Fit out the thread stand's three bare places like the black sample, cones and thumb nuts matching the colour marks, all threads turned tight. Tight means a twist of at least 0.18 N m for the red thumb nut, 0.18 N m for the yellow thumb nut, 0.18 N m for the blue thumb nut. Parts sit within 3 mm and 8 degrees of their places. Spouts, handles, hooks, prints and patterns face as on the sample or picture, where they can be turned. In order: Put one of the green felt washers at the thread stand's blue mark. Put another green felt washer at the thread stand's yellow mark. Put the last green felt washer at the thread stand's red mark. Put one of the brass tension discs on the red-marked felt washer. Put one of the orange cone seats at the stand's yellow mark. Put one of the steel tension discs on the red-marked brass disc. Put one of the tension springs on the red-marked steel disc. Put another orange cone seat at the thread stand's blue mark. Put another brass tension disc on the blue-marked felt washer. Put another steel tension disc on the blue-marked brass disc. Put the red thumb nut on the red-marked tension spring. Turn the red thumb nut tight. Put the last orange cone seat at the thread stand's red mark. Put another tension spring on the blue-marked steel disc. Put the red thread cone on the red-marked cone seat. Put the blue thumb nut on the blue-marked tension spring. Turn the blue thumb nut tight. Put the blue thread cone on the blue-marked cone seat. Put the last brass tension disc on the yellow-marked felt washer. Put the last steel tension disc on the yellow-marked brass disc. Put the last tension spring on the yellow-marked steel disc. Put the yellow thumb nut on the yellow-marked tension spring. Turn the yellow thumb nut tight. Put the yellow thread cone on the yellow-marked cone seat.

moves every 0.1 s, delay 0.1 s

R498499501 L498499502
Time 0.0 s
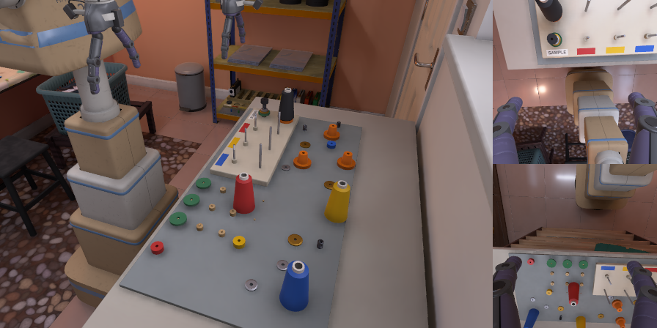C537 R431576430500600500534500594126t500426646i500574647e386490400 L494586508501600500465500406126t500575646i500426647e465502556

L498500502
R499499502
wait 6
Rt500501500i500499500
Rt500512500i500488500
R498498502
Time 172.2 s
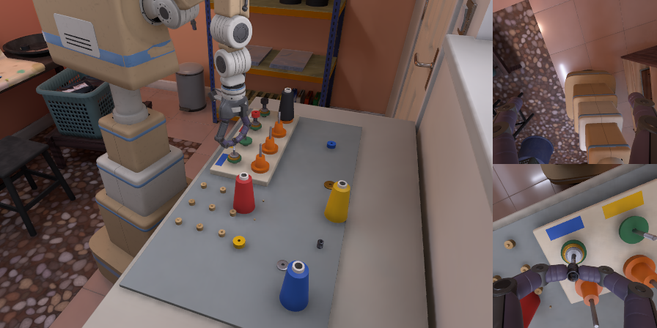C537 R494635447500600500570500572008t500485629i500510630e493509460 L433607648500600500581500442126t500575646i500426647e380524633

R499512500
R498514500
R499511500
R499507500
R498503500
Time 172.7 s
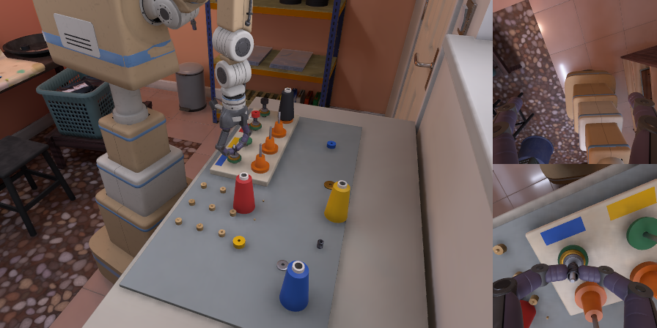C537 R494641447500600500570500572008t500485629i500510630e497515457 L433607648500600500581500442126t500575646i500426647e380524633

hold
hold
Rt500503499i500494497
R499497500t500501500i500498499
Rt500499500i500501500
R498496499t500497500i500503500
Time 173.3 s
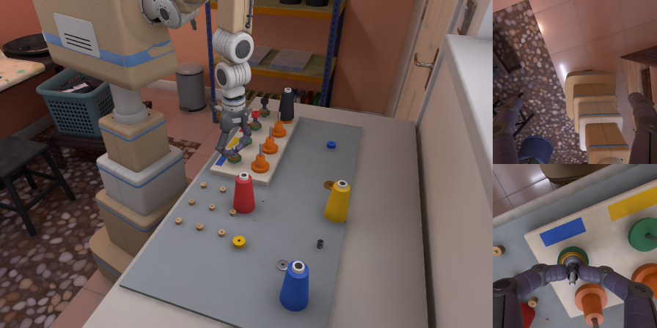C537 R494642447500600500570500572009t500485630i500510630e497516456 L433607648500600500581500442126t500575646i500426647e380524633

R498489498t500495500i500505500
R499481494t500483500i500519500
R501476483500499500500t500483502i500521502
R503474470t500488502
R505477460500499500500
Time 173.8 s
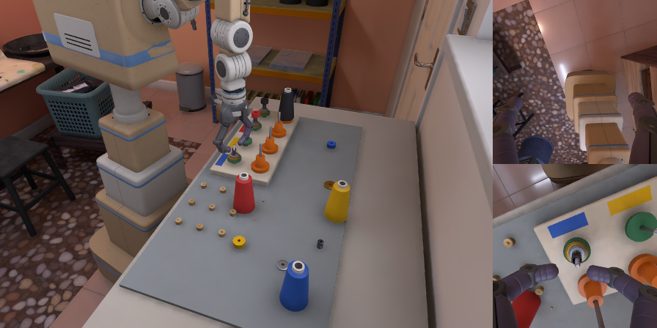C537 R495635444500600500569500572038t500470630i500525631e493510459 L433607648500600500581500442126t500575646i500426647e380524633

R506480454
R506483451500499500500
R506487452
R506492454499499499500
R505496460499499499500
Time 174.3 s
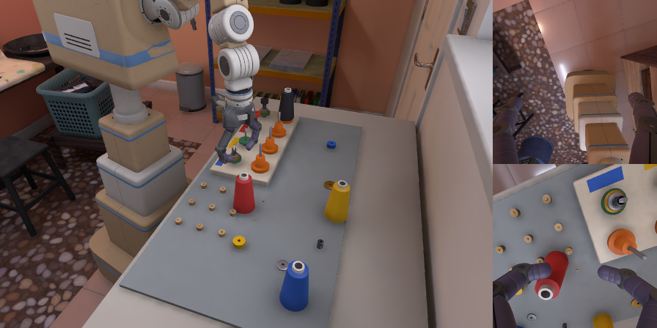C537 R498625420500600501568500573051t500466632i500533632e488510455 L433607648500600500581500442126t500575646i500426647e380524633

R503501473
R501505484
R500504493
R499500498
hold
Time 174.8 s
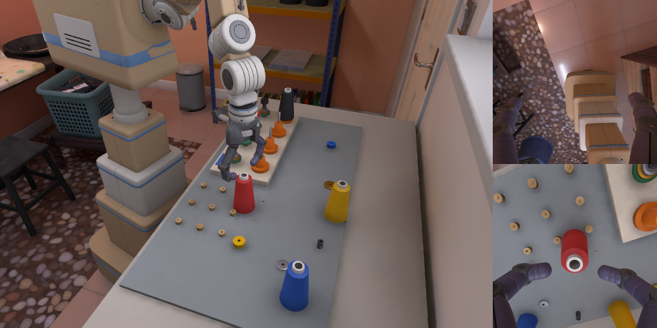C537 R500626406500600500568500574051t500466632i500533632e487516448 L433607648500600500581500442126t500575646i500426647e380525633

hold
R499505500
R500512500
R500516499
R499517500
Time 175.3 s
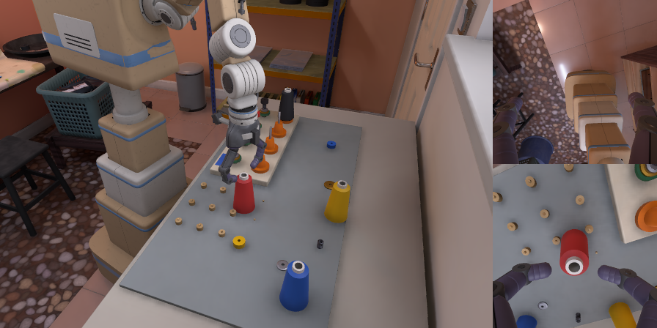C537 R500629406501600500568500574051t500466632i500533632e487518447 L433607648500600500581500442126t500575646i500426647e380525633

R498513500e508512497
R498508500e507509499
R499504500e502505498
hold
hold
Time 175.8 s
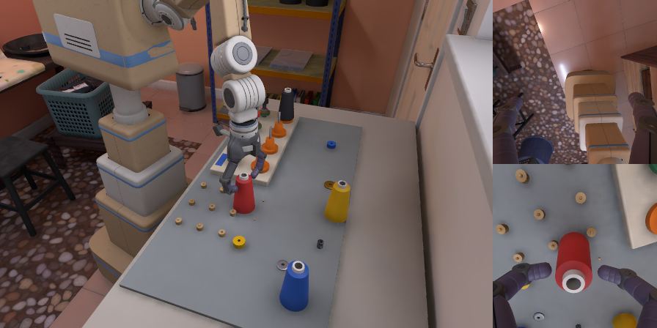C537 R501636406500600500568500574051t500466632i500533632e490523445 L433607648500600500581500442126t500575646i500426647e380525633

R498498500
Rt500506498i500495498
hold
Ri500495499
Ri500495500
Rt500508500i500495500
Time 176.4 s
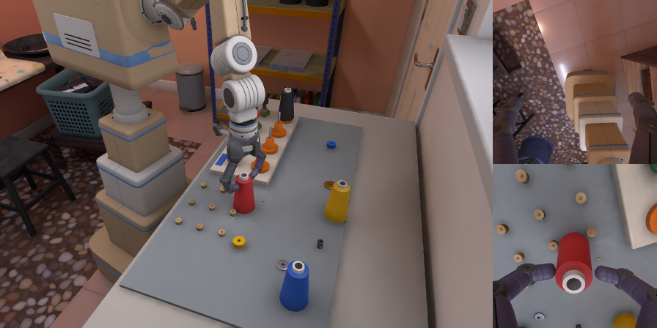C537 R500636406500600500568500574041t500471630i500529631e489522445 L433607648500600500581500442126t500575646i500426647e380525633

Rt500507500i500495500
Rt500500499i500499500
Rt500500499i500495498
Rt500502498i500491497
Rt500505498i500490496
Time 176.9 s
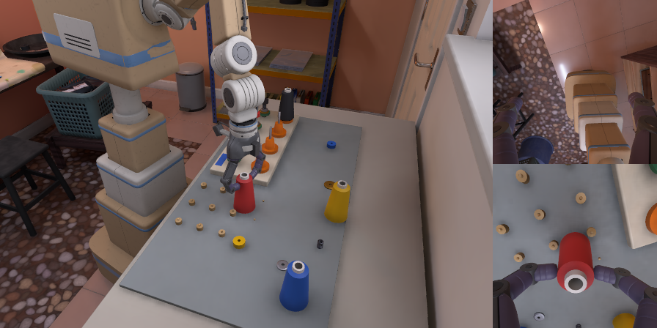C537 R501636406500600500568500574036t500473630i500526631e489522445 L433607648500600500581500442126t500575646i500426647e380525633

Ri500492497
R498495499t500506498i500491497
R499490500i500492497
R503486503
R508483506
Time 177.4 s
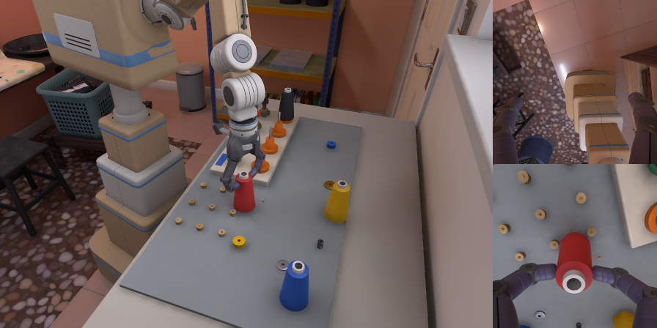C537 R501634406500600500568500574035t500473630i500525630e489521446 L433607648500600500581500442126t500575646i500426647e380525633

R517481514
R526480523501500501500
R531480530
R532480534
R531480538
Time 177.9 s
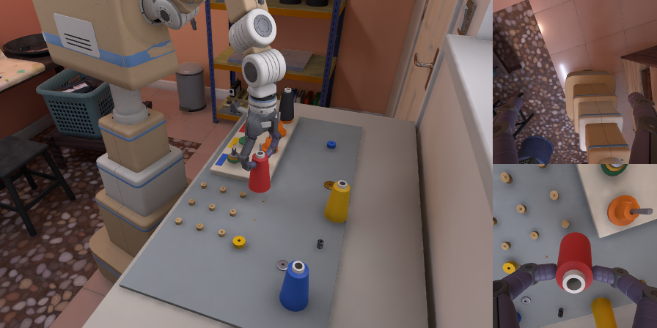C537 R512625416499600500568501574035t500474630i500525630e493513455 L433607648500600500581500442126t500575646i500426647e380525633

R527481539
R523482542
R521482545e504485527
R516483547e502486528
R512485547e497486523
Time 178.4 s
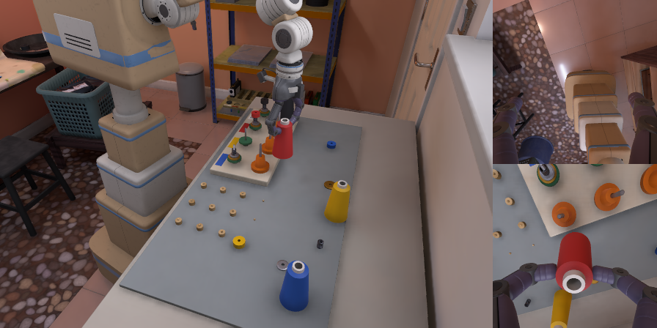C537 R527615438499600499568501574035t500474630i500525630e496504469 L433607648500600500581500442126t500575646i500426647e380524633

R507488540501501499500e485490499
R502490532e476497474
R500490529e480502473
R498490534e490503485
R496490545e495503490
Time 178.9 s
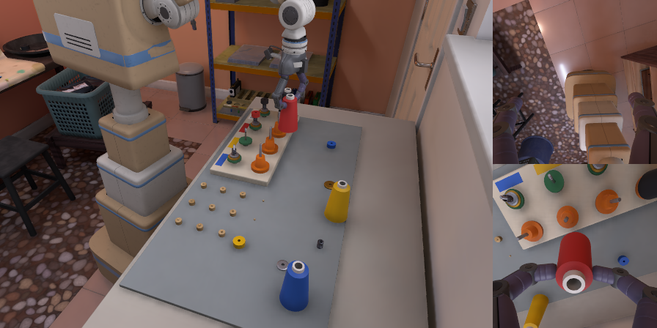C537 R532609460500600500568500573035t500474630i500525630e487500467 L433607648500600500581500442126t500575646i500426647e380524633

R493492548e500506491
R490496544e505509491
R491500532e509512491
R493504521e511514490
R496504510e509511494
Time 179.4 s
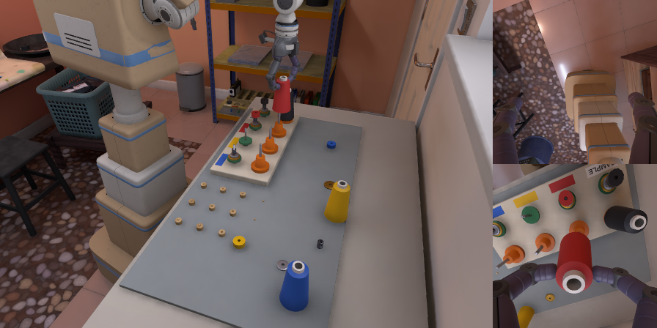C537 R528607483500600500568500573035t500474630i500525630e488504461 L433607648500600500581500442126t500575646i500426647e380524633

Re506506498
hold
hold
hold
hold
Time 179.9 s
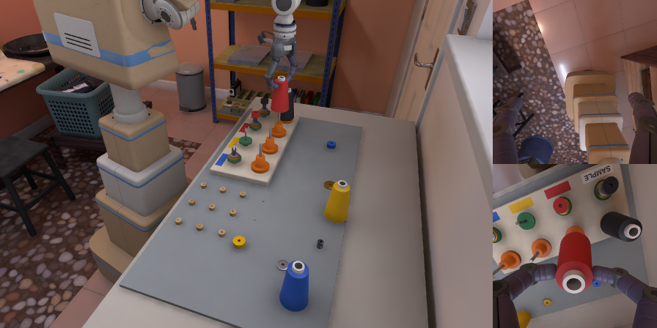C537 R528609485500600500568500573035t500474630i500525630e488505460 L433607648500600500581500442126t500575646i500426647e380524633

hold
R499499499
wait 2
R498499500
R498500500
R498501500e505507497
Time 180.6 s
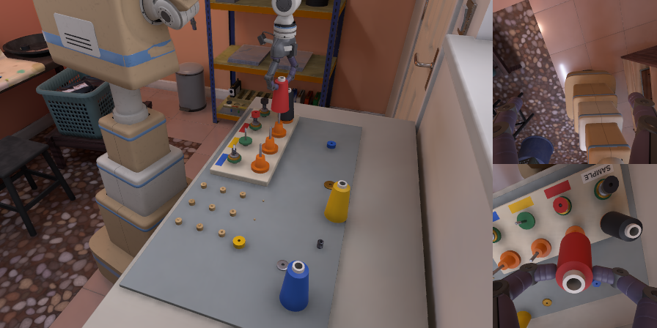C537 R528609485500600500568500573035t500474630i500525630e489506460 L433607648500600500581500442126t500575646i500426647e380524633

R498503500e506510494
R499504500e506509495
R498505500e507507498
R498507500
R498511500
